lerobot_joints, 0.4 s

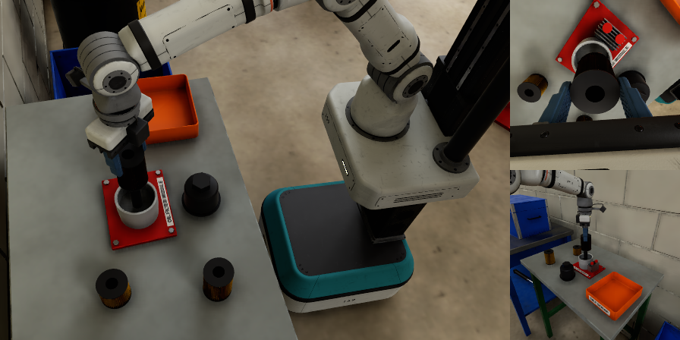R joints -17 36 70 0 74 -122, 663 179 200, 0 -1 -100, -66 -75 1, 56. Torso joints 465. Camera 605 702 906, -19 -54 -82, -98 20 10
{"j1.pos": -16.6, "j2.pos": 35.7, "j3.pos": 70.2, "j4.pos": -0.3, "j5.pos": 74.4, "j6.pos": -121.9, "grip.pos": 51, "t1.pos": 464.8}

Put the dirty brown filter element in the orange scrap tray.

{"j1.pos": -9.5, "j2.pos": 31.7, "j3.pos": 77.7, "j4.pos": -0.4, "j5.pos": 70.9, "j6.pos": -129.0, "grip.pos": 42, "t1.pos": 464.8}
